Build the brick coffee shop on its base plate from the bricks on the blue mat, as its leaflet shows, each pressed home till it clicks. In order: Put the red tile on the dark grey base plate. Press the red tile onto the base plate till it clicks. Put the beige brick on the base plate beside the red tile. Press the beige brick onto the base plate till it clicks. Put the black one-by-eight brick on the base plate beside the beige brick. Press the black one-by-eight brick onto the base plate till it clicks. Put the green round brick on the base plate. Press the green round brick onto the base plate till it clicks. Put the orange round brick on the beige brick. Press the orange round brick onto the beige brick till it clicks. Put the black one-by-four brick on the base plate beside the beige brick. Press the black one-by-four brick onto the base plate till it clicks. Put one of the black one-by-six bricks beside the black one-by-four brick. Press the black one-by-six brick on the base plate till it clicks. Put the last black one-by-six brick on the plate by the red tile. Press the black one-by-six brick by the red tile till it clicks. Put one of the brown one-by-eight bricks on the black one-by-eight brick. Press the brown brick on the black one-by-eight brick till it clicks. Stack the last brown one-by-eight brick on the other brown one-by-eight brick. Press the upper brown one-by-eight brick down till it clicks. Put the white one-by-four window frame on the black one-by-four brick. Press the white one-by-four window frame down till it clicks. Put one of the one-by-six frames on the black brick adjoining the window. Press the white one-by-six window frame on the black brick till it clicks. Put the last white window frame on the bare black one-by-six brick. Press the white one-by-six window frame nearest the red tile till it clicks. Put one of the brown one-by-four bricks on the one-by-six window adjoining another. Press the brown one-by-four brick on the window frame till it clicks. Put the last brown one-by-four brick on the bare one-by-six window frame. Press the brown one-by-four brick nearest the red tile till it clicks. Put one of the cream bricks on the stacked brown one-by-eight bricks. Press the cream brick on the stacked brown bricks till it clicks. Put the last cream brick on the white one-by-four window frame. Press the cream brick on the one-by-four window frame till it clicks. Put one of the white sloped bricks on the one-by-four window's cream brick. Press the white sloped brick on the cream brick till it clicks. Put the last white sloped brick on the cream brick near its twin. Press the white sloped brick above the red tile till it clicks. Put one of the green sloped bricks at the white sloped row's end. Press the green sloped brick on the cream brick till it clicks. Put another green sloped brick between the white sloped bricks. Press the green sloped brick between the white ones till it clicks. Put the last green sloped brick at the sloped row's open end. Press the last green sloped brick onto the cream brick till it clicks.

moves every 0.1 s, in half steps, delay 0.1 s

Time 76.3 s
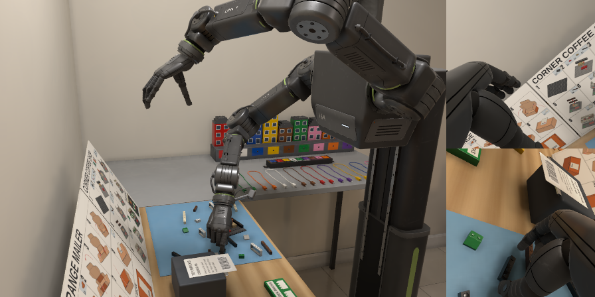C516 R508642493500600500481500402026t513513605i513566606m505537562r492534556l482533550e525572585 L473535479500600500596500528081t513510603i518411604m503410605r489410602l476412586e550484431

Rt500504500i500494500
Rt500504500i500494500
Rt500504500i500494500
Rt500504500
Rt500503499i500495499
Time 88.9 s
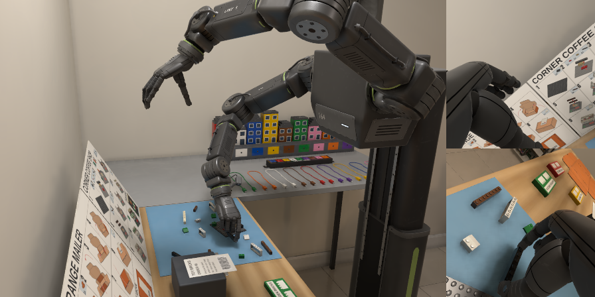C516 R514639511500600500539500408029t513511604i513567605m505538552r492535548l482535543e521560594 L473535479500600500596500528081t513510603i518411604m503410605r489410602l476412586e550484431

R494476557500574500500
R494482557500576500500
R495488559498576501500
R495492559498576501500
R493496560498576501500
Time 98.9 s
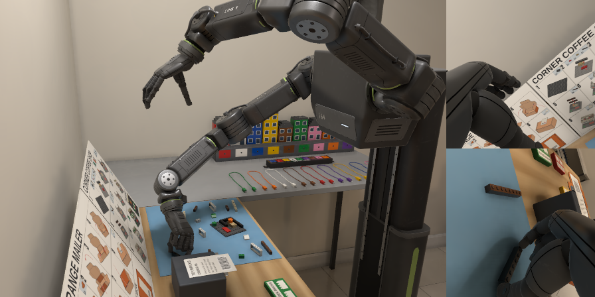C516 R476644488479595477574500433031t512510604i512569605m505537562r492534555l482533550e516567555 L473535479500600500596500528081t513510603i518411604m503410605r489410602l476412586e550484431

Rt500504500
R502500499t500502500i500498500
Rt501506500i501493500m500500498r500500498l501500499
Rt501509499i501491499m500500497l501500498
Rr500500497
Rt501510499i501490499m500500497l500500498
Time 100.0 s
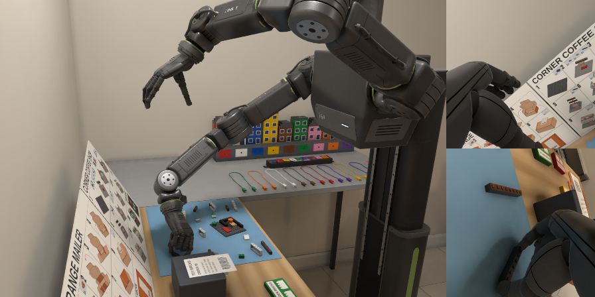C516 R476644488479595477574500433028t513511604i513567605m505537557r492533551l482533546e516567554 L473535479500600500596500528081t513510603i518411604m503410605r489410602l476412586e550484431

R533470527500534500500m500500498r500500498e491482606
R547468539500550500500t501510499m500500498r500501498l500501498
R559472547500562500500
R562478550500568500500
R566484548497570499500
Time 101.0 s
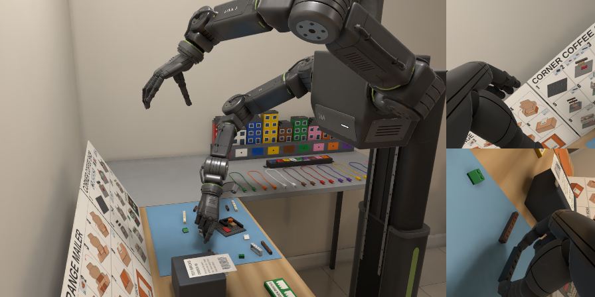C516 R496637505470595498508500400029t512511604i513567605m505538552r491535547l482535543e523563593 L473535479500600500596500528081t513510603i518411604m503410605r489410602l476412586e550484431

R553496549501572502500
R554498551501572502500
R554500551501572502500
R556502550501572502500
R556502550501572502500e564536508
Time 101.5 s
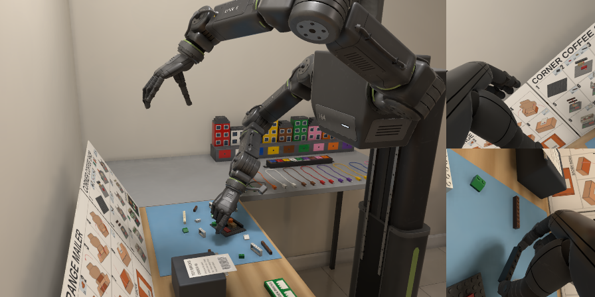C516 R507636516472595512459500409029t512511604i513567605m505538552r491535547l482535543e541574603 L473535479500600500596500528081t513510603i518411604m503410605r489410602l476412586e550484431

R558504549502572499500
R552510545502564499500
R542520537502552499500
R530522524503536501500
hold
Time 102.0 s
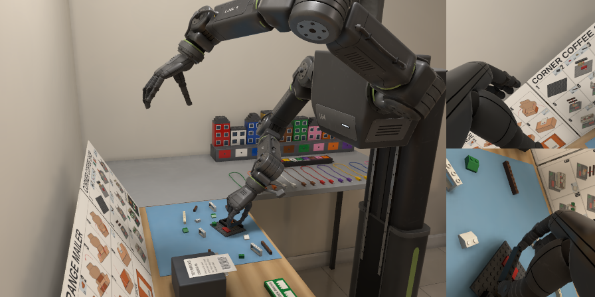C516 R518638526481595523421499438029t513511604i513567605m505538552r491535547l482535543e554581604 L473535479500600500596500528081t513510603i518411604m503410605r489410602l476412586e549484431

R509506505
hold
hold
hold
R502502499
R502504499502502499500
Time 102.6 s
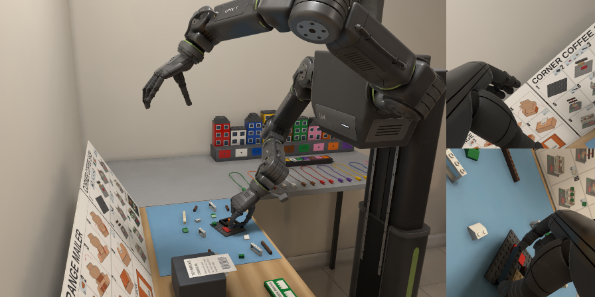C516 R520639527483595526416500445029t513511604i513567605m505538552r491535547l482535543e556583603 L473535479500600500596500528081t513510603i518411604m503410605r489410602l476412586e549484431

R502510499
R502512499
R503512501
R501510502
R501506502
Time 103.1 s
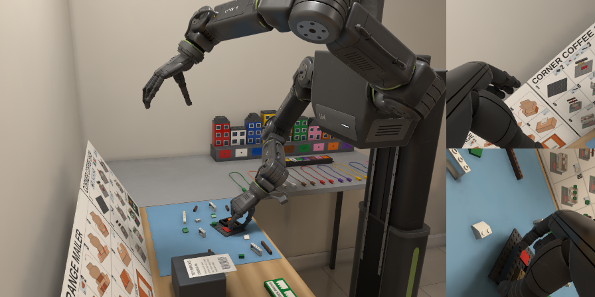C516 R520642527483595527416501446029t513511604i513567605m505538552r491535547l482535543e556584602 L473535479500600500596500528081t513510603i518411604m503410605r489410602l476412586e549484431

R501504502
R500504500
R502504499
hold
hold
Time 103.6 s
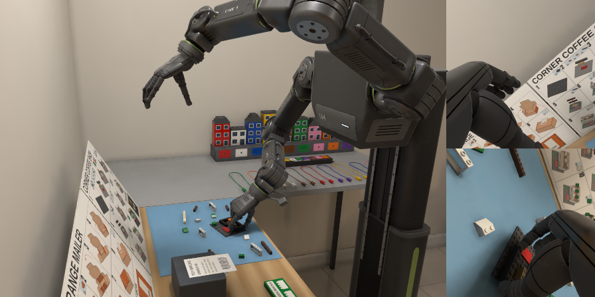C516 R520643528483595527416501446029t513511604i513567605m505538552r491535547l482535543e557584602 L473535479500600500596500528081t513510603i518411604m503410605r489410602l476412586e549484431

R501498497
R499496498
Rt502510499r500501500
R502500499
R502502499
hold
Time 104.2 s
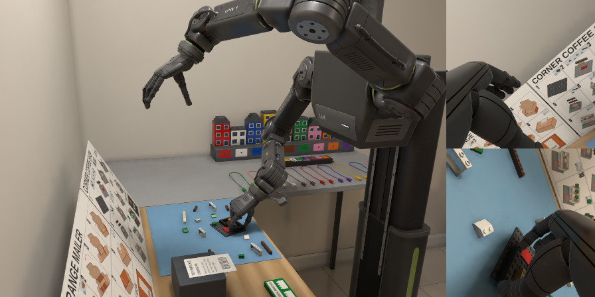C516 R520643528483595527416501446029t513511604i513567605m505538552r491536547l482535543e557584602 L473535479500600500596500528081t513510603i518411604m503410605r489410602l476412586e549484431

R502502499
hold
hold
R502500499t500505500i500495500
Rt501500500i501500500
Rt500499500i500501500
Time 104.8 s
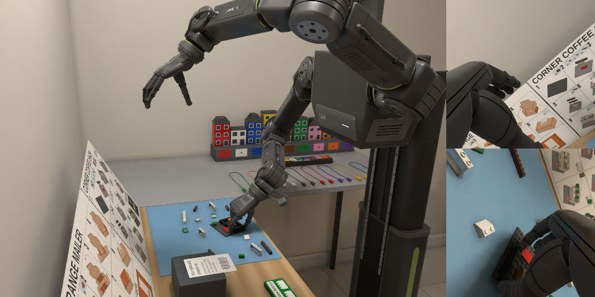C516 R520643528483595527416501446030t513511604i513568606m505538552r491536547l482535543e557584602 L473535479500600500596500528081t513510603i518411604m503410605r489410602l476412586e549484431

Rt500498500i500502500
R502498499t500498500i500502500
R502492499t500497500i500503500
R502482499t500495500i500506500m500499504r500500501l500499503
R502474499m500498506r500498505
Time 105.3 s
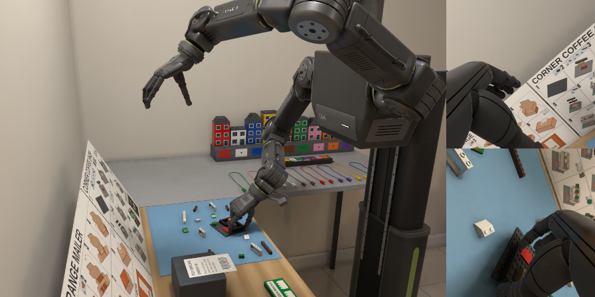C516 R520643528483595527416501446034t513508604i513571606m505538552r491536547l482535543e557584602 L473535479500600500596500528081t513510603i518411604m503410605r489410602l476412586e549484431

R503478501i500503500m500499507r500499504l501498505
R503488501502498499500m500500505l500500503
Rm500500504r500499503l500500502
Rm500500503l500500501
Rr500499503l500500501
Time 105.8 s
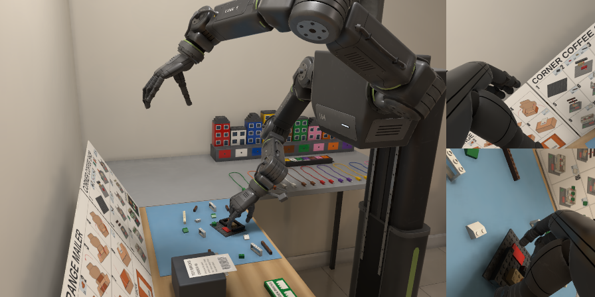C516 R520639528483595527416501445039t513504604i513575606m505536561r492534553l482534548e556583603 L473535479500600500596500528081t513510603i518411604m503410605r489410602l476412586e549484431

Rl500500501
R509498505492502491500l500500501
R518494516476502475500r500500501
R526492526464502461500l501499501e492440562
R527492528460502458500l501499501e490430567
R525494524464502461500
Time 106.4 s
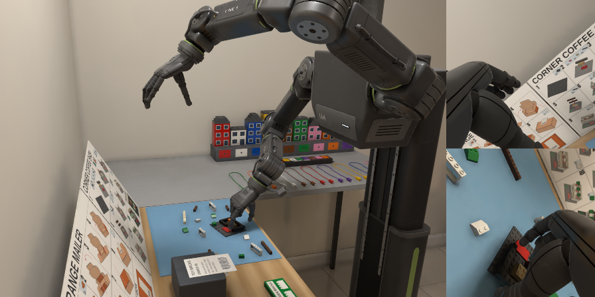C516 R522639529494598517416505445039t513504604i513575606m505536562r492533555l482534549e556579608 L473535479500600500596500528081t513510603i518411604m503410605r489410602l476412586e549484431

R521496519470502469500
R516498513479502476500
R509500507
R506508504
R505518502
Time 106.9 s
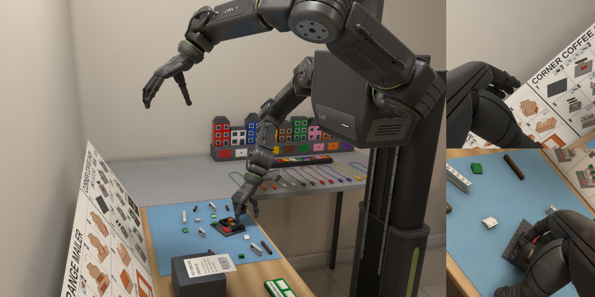C516 R527639533516599497417512445039t513504604i513575606m505536562r492533555l482533550e555568617 L473535479500600500596500528081t513510603i518411604m503410605r489410602l476412586e549484431

R505526502
R505528502
R506532504
hold
R505522502
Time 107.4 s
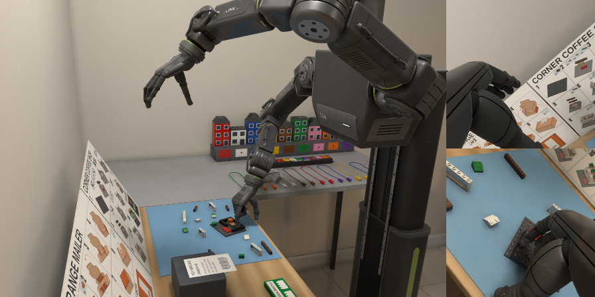C516 R527641533514599495417509445039t513504604i512574605m505536562r492533555l482533550e556569617 L474535479500600500596500528081t513510603i518411604m503410605r489410602l476412586e549484431

R503508501504500494500
R503498501
R502488499
R504484498
R504484498
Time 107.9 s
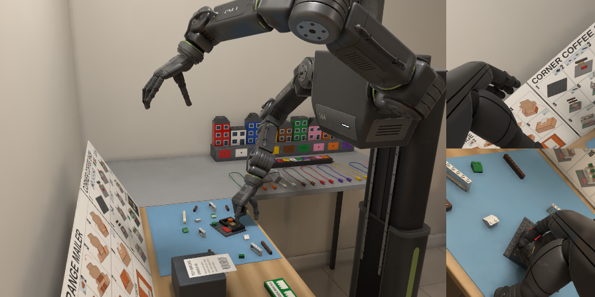C516 R527640533515599495417510445039t513504604i513574605m505536562r492533555l482533550e556568617 L473536479500600500596500528081t513510603i518411604m503410605r489410602l476412586e549484431

R504490498
hold
hold
hold
R507496486501486502500t500494500i500506500
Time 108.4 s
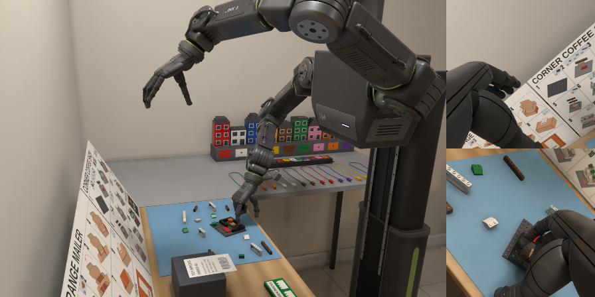C516 R527638533516599496418512445039t513504604i513575606m505536562r492533555l482533550e555568617 L474535479500600500596500528081t513510603i518411604m503410605r489410602l476412586e549484431

R512492473500470504500t500489500i500511499
R520492455498450505500
R522492445497438508500
R524496440495432509500i500501500
R526496439495430509500
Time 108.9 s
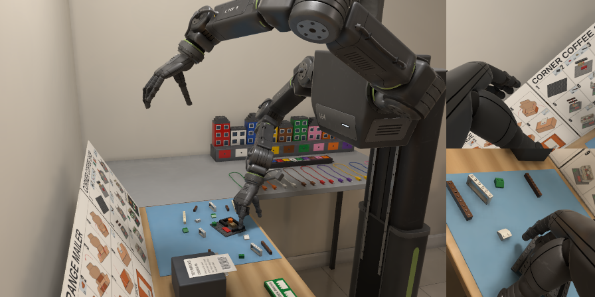C516 R530637526513599500436509423056t513493604i513586605m505536562r492533555l482533550e550569614 L473535479500600500596500528081t513510603i518411604m503410605r489410602l476412586e549484431

R526498439495430509500
R526498439495428509500
R526498439495428509500e438502452
R526498439495428509500e433498446
R526500439495430509500
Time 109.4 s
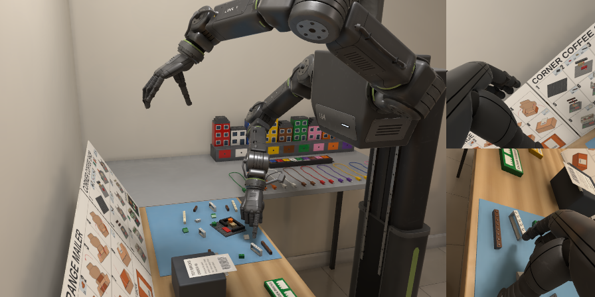C516 R534637514507600502477503403056t513493604i513585605m505536562r492533555l482533550e542571607 L473535479500600500596500528081t513510603i518411604m503410605r489410602l476412586e549484431

R525502442495432509500
R524504449497438508500
R521502456496448506500
R514502472497468503500
R507500486
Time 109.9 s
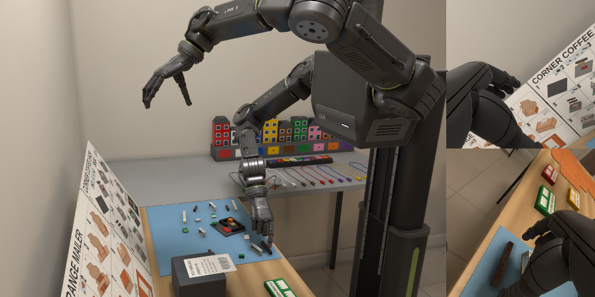C516 R539638503501600500524500403056t513493604i513585605m505536562r492533555l482533550e530570595 L473535479500600500596500528081t513510603i518411604m503410605r489410602l476412586e549484431

R503500497500496500500
hold
hold
hold
R504516500t500505500i500494500
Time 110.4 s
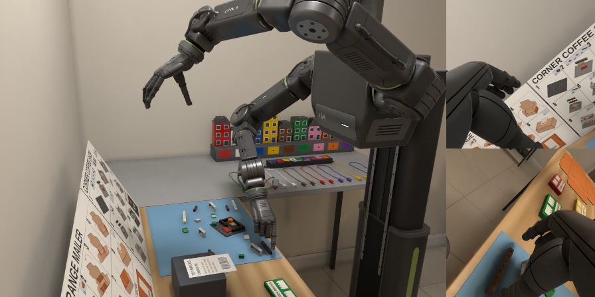C516 R539638501500600500531500405056t513493604i513585605m505536562r492533555l482533550e528570593 L473535479500600500596500528081t513510603i518411604m503410605r489410602l476412586e550484431

R505532502500498500500
R505536502t500505500i500494500
R503526501t500504500i500494500
R502514499t500505500i500494500
Rt500505500i500494500
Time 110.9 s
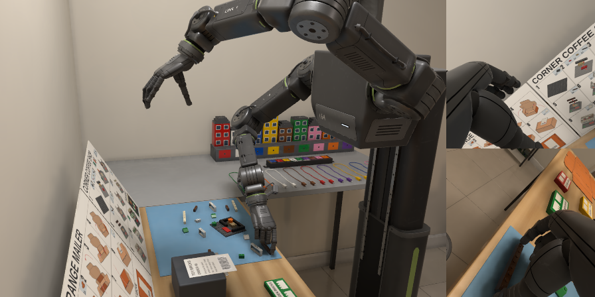C516 R539644502500600500532500405045t513500605i513576605m505536562r492533555l482533550e529572592 L473535479500600500596500528081t513510603i518411604m503410605r489410602l476412586e550484431

Rt500505500i500499500
Ri500495500
Rt500508501i501490501m500500498r500500498l500500498
Rt500509501i501489501m500500497
Rt500510500i501489500r500500497l501500498
R503502501t500510500m500500497l501500498
R503502501m500500497r500500498
Ri500490500r500500498l500500498
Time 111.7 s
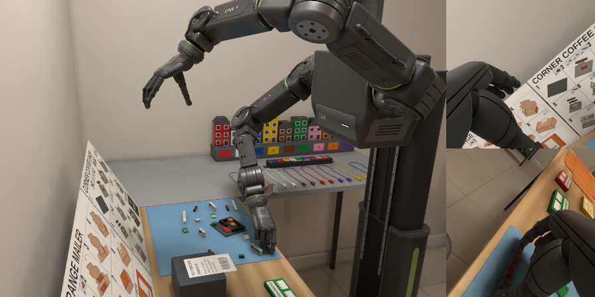C516 R539644501500600500532500405041t513502604i513573605m505537559r492533553l483533547e529572591 L473535479500600500596500528081t513510603i518411604m503410605r489410602l476412586e549484431

Rm500500497r500500498l500500498
hold
R499490507m500500498r500500498l500500498
R490472522501496502500i501489500m500500498r500500498l500501498
R476458545501490502500
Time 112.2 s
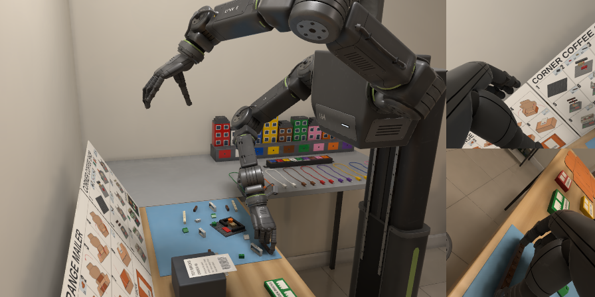C516 R539643502500600500532500405041t513502604i512574605m505537555r492533550l482533544e529572592 L473535479500600500596500528081t513510603i518411604m503410605r489410602l476412586e549484431

R460456574500484500500
R447466596500480500500m500501499r500501499l500501499
R441478607500478500500
R438488611500476500500
R437496612502476499500
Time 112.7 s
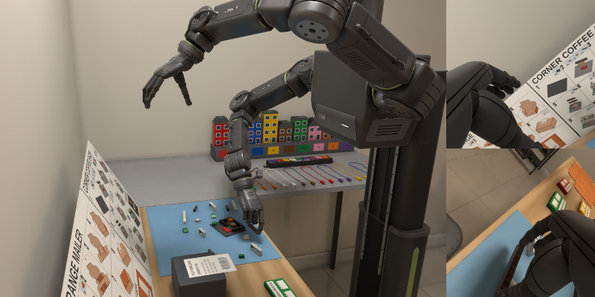C516 R530636519499600500543500410041t513502604i513574605m505538553r492534548l482535543e528560603 L473535479500600500596500528081t513510603i518411604m503410605r489410602l476412586e550484431

R445506600502478499500t501510501r500501499
R456516580500482500500
R474520552500488500500
R488514527
Rr499501500
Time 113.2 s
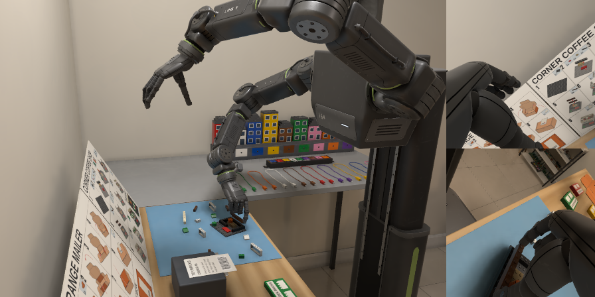C516 R520639537500600499555500416042t513502605i513573605m505538553r492535547l482535543e531554611 L473535479500600500596500528081t513510603i518411604m503410605r489410602l476412586e550484431

hold
hold
R501502497502500499500
R499504498501498497500
R499504498
R499504498
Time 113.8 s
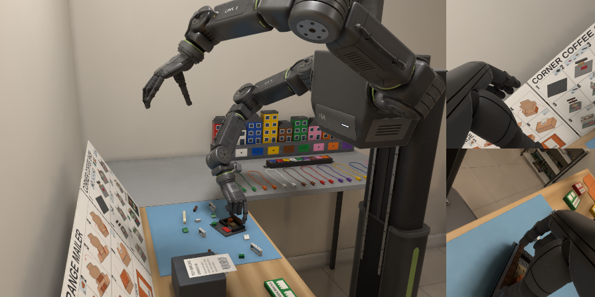C516 R519640538500600500555500417042t513502605i513573605m505538553r491535547l482535543e531554610 L473535479500600500596500528081t513510603i518411604m503410605r489410602l476412586e550484431

R502504499
R504504498
hold
hold
R504498498
hold
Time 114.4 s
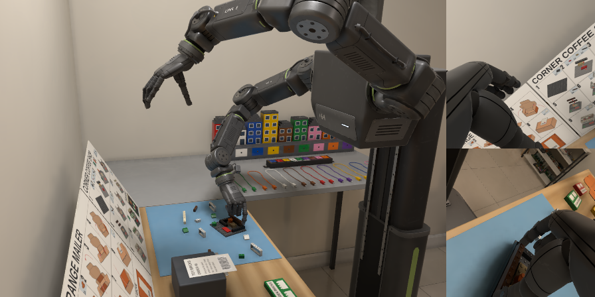C516 R519640538501600500556499417042t513501605i513573605m505538553r491535547l482535543e531555610 L473535479500600500596500528081t513510603i518411604m503410605r489410602l476412586e550484431

hold
hold
R502500499
R502502499
hold
hold
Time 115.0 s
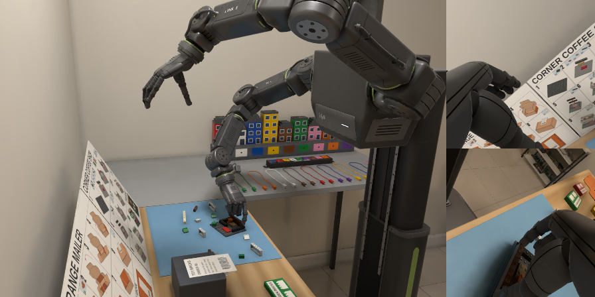C516 R519640538501600500556499417042t513501605i513573605m505538553r491535547l482535543e531555610 L473535479500600500596500528081t513510603i518411604m503410605r489410602l476412586e550484431

hold
Rt500505500i500495500
Rt500499500i500499500
R502498499i500501500
Rt500498500i500502500
Rt500498500i500502500
R504494498t500497500i500503500
R504484498t500496500i500507500m500499503r500500502l500500502
R504474498t500498500m500499506r500499503l500499503
R502478499m500499506r500498504l501498505
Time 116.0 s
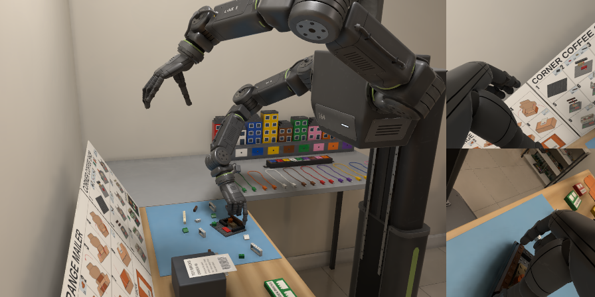C516 R519640538501600500556499417049t513497605i513579605m505537553r491535548l482535543e531555610 L473535479500600500596500528081t513510603i518411604m503410605r489410602l476412586e550484431

R502486499m500500505r500499505l500499503
Rm500500504l500500503
Rr500500503l500500502
hold
Rr500500502
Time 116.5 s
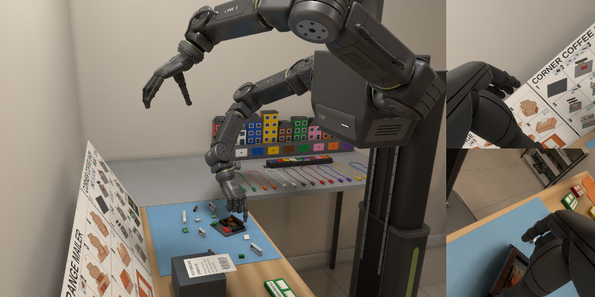C516 R519637538501600500556499417051t513496605i513583605m505536562r491534554l482533549e531553611 L473535479500600500596500528081t513510603i518411604m503410605r489410602l476412586e550484431

Rl501500501
hold
hold
R503500497
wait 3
R488494518513502499500t500502500i500497500
R474492535524502496500t500504500i500495500
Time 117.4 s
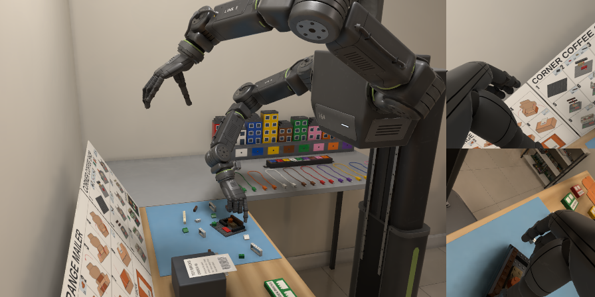C516 R519637538501600501556500417050t513496605i513582605m505536562r491534556l482533550e531553611 L473535479500600500596500528081t513510603i518411604m503410605r489410602l476412586e550484431

R468492542529502496500t500504500i500495500e478480490
R473496533524500496500t500504500i500495500e480486489
R484498520t500504500
R495502509t500501500
R502512504503500501500t500508500i500492500m500500499r500500499
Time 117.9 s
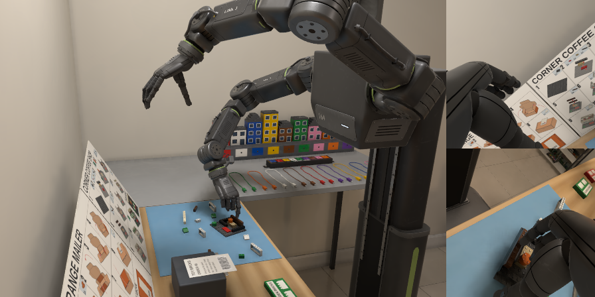C516 R514636545504599516556511418041t513502605i513575605m505536562r491534556l482533550e528551609 L473535479500600500596500528081t513510603i518411604m503410605r489410602l476412586e550484431

R503522501t499500500i500499500m500500501r501500500
R501530502t500507500i500493500m500500499r500500499
R500534504t500498500i500504500m500500501r500499500
Rr499500500
Ri499507501
